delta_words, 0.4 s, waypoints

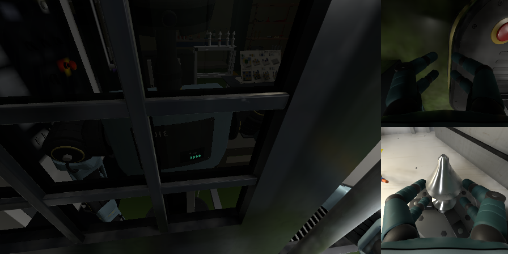R 131 383 608, -59 -3 80, -6 100 -1, 58, tips 19 -37 131, 19 37 131, -19 37 131, -19 -37 131. L -236 1018 -56, -1 100 0, 100 1 0, 22, tips 18 19 131, 19 -19 131, -19 -19 131, -19 19 131. Base. Head 0 34. Camera 1312, 0 57 82, 100 0 0

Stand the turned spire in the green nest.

R right 1 close 9t500505500i500495500m500495500r500505500 L tipaway 0 open 1t500500500i500499500m500500500r500500500 B500500500
